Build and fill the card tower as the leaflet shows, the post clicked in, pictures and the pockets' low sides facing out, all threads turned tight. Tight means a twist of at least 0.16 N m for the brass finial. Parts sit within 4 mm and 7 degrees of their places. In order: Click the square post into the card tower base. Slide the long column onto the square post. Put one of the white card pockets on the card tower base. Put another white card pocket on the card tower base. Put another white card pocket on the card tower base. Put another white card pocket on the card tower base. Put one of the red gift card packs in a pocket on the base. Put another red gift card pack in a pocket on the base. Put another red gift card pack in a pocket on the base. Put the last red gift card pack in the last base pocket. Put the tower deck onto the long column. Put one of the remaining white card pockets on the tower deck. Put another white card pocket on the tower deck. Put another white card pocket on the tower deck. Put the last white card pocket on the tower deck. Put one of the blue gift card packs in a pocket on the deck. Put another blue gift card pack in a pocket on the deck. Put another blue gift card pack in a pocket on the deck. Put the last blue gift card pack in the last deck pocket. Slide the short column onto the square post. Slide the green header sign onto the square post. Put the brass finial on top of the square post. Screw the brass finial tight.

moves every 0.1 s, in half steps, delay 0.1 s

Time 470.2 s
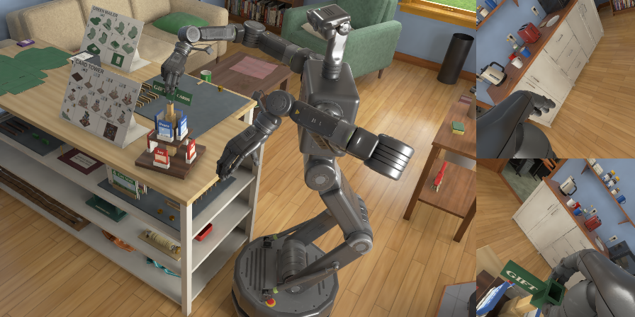C536 R453706638481598491470485406027t515525624i524567625m506567625r490543555l478542551e531672706 L515688497500600500590500544096t515512623i521394624m504394625r487393622l472396602e606653469

hold
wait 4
R501502503
hold
hold
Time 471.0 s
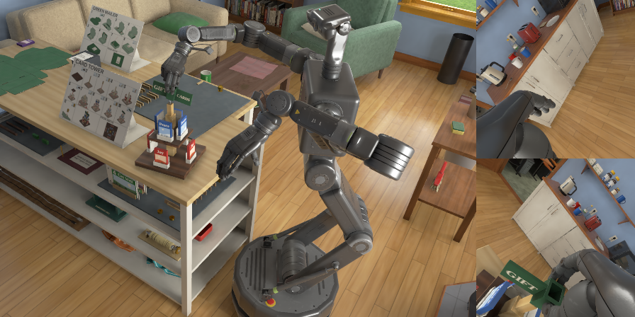C536 R453706638481598491470485406027t515525624i524567625m506567625r490543555l478542551e531673706 L515688497500600500590500544096t515512623i521394624m504394625r487393622l472396602e606653469

hold
R498512499501500498500
R497522501503502495500
R497528501
R499522502
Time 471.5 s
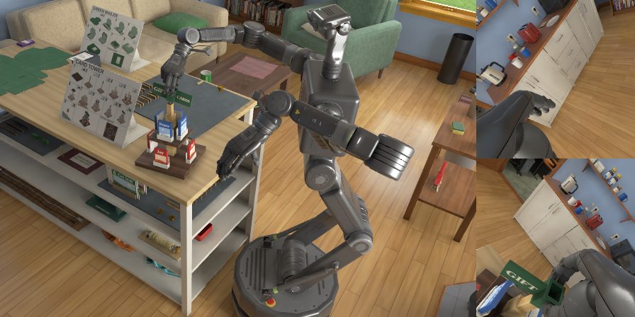C536 R452708639483598492469487406027t515525624i524567625m506567625r490543555l478542551e531673706 L515688497500600500590500544096t515512623i521394624m504394625r487393622l472396602e606653469

R500516500
R502510501
R498506499
R496504498
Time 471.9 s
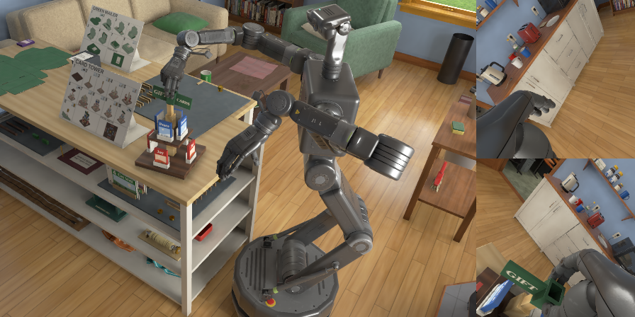C536 R452711638483598492469487406027t515525624i524567625m506567625r490543555l478542551e530675706 L515688497500600500590500544096t515512623i521394624m504394625r487393622l472396602e606653469

R495502497
R495502497
R495502497501500494500
R493504497504502486500
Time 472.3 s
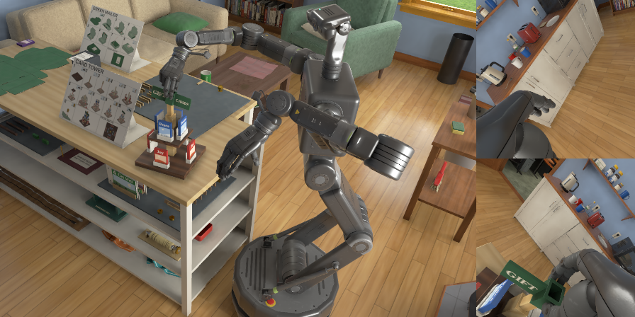C536 R451711638484598492468487406027t515525624i524567625m506567625r490543555l478542551e530675705 L515688497500600500590500544096t515512623i521394624m504394625r487393622l472396602e606653469

R490504498508502484500
R490504498510502483500e475482462
R490506498508500482500e478484461
R493506497508500484500
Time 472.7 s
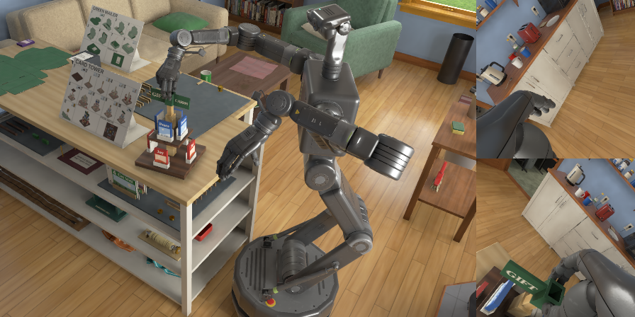C536 R450712638494600496467495406027t515525624i524567625m506567625r490543555l478542551e526673699 L515688497500600500590500544096t515512623i521394624m504394625r487393622l472396602e606653469

R496510498
R500510500
hold
R501504503500500500500
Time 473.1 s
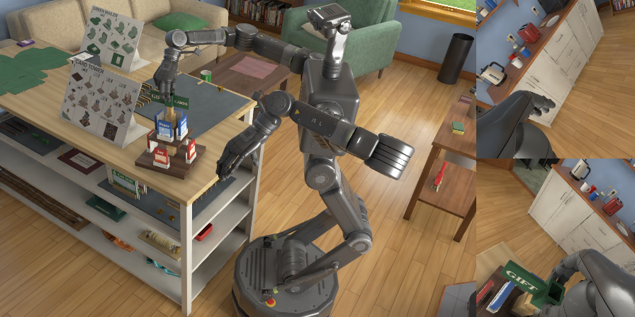C536 R449713637501600500466500406027t515525624i524567625m506567625r490543555l478542551e523672695 L515688496500600500590500544096t515512623i521394624m504394625r487393622l472396602e606653469

hold
R500502500
hold
hold
R502512501
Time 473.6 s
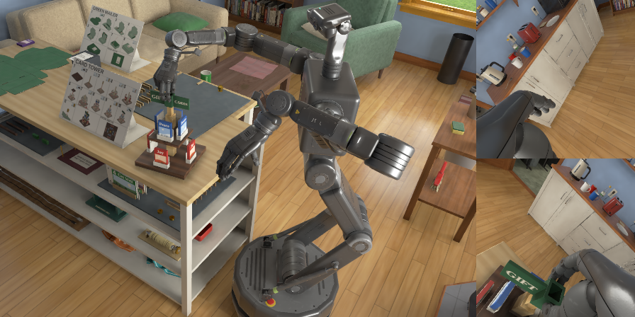C536 R449713637501600500466500406027t515525624i524567625m506567625r490543555l478542551e523672695 L515688497500600500590500544096t515512623i521394624m504394625r487393622l472396602e606653469

R502524501
R501536503
R501540503
R501536503
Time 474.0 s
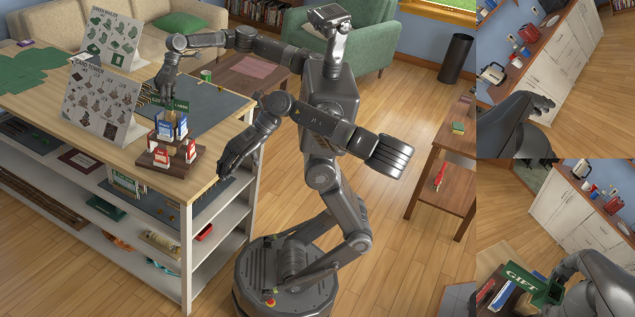C536 R449718637501600500467500406027t515525624i524567625m506567625r490543555l478542551e523674695 L515688497500600500590500544096t515512623i521394624m504394625r487393622l472396602e606653469

R502526501
R502518501
R501512503
R499510502
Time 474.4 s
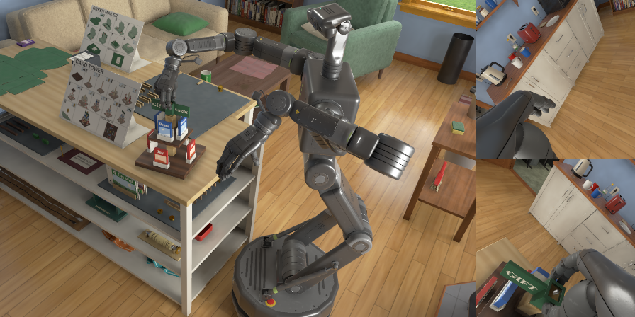C536 R450723637501600500466500406027t515525624i524567625m506567625r490543555l478542551e523677696 L515688497500600500590500544096t515512623i521394624m504394625r487393622l472396602e606653469

R499508502
hold
hold
R502502501
hold
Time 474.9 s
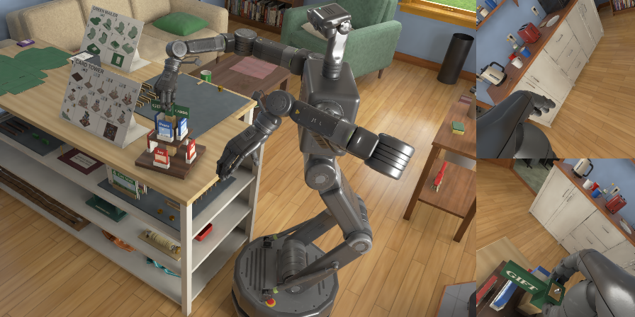C536 R449724637501600500466500406027t515525624i524567625m506567625r490543555l478542551e523678696 L515688496500600500590500544096t515512623i521394624m504394625r487393622l472396602e606653469

hold
Rt501507499i499497499m500497499
Rt501500500i500499500m500499500
Rt500499500i500501500m500501500
Rt500499500i500502500m500502500
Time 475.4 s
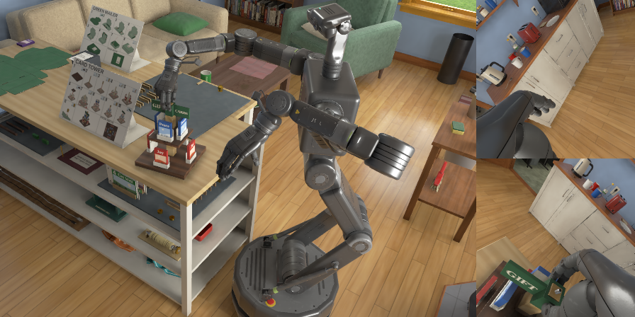C536 R450724637501600500466500406030t515523625i524568626m506568625r490543555l478542551e523678696 L515688496500600500590500544096t515512623i521394624m504394625r487393622l472396602e606653469

Rt500498500i500502500m500502500
Rt500498500i500503500m500503500
Rt500494500i500507500m500507500r500499504l500498503
Rt500495500l500499503
Rr500498507l501498506
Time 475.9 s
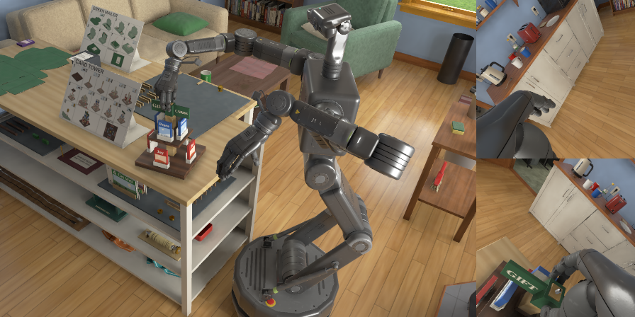C536 R450724637501600500466500406040t515519625i524574626m506574625r490542558l478541552e523678696 L515688497500600500590500544096t515512623i521394624m504394625r487393622l472396602e606653469

Rr500499504l501500504
Rl500500503
Rr500500502l500500502
R499492502r500500502
R499476502r500500502e502480496
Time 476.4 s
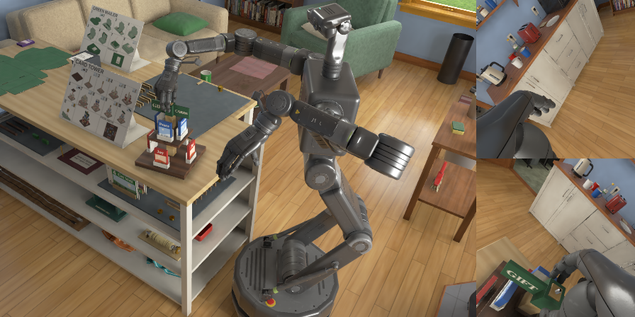C536 R450724637501600500466500406044t515517625i524576626m506576625r490541563l478540557e523678696 L515688497500600500590500544096t515512623i521394624m504394625r487393622l472396602e606653469

R500452509500504500500r500500502l501500501
R502430521500508500500
R503428550500516500500t500501500i500499500l500499501
R503450585500524500500l500499501
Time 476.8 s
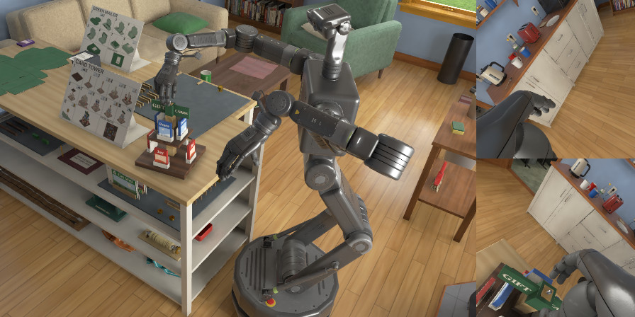C536 R449717638501600500465500406045t515517625i524576626m506576625r490541565l479540559e524673696 L515688496500600500590500544096t515512623i521394624m504394625r487393622l472396602e606653469

R504482612500532500500e544484558
R502508620500536500500e549494560
R503526618500536500500e548506557
R502536615500536500500e546514552
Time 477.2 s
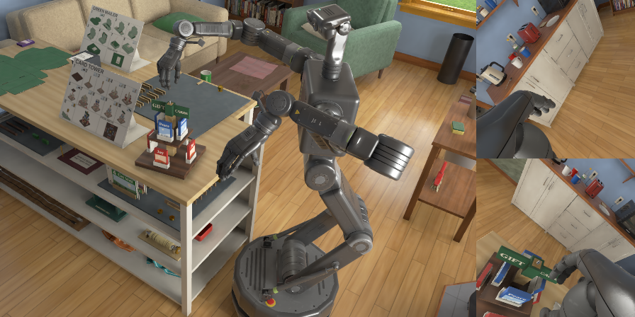C536 R450709658501600500446500416043t515518625i524576626m506576625r490540566l478539560e532670706 L515688497500600500590500544096t515512623i521394624m504394625r487393622l472396602e606654469

R502544615500536500500e546516548
R503550614500536500500e543518542
R506548613500534500500
R508550612500534500500
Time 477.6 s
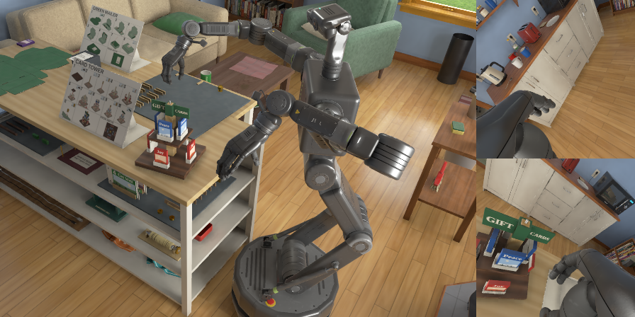C536 R450717681501600499427500431043t515518625i524576626m506576625r490540566l478539560e541673716 L515688497500600500590500544096t515512623i521394624m504394625r487393622l472396602e606653469

R510550612500536500500
R513550610502536501500
R518550609502536501500e537512524
R522550609502534501500e539510525
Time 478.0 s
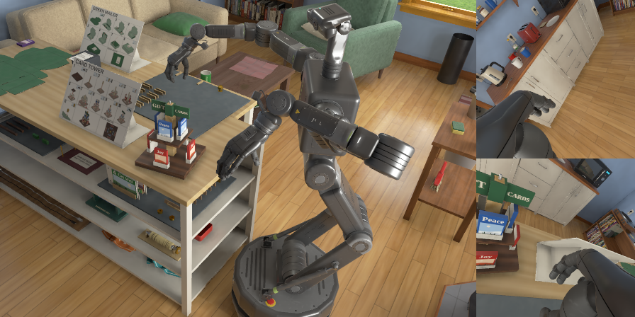C536 R452726703501600499413500451043t515518625i524576626m506576625r490540566l478539560e548677722 L515688497500600500590500544096t515512623i521394624m504394625r487393622l472396602e606653469

R528548607500536500500e540512523
R535550606500536500500e540516523
R537552605500536500500e541512521
R541552602502536501500e540514518
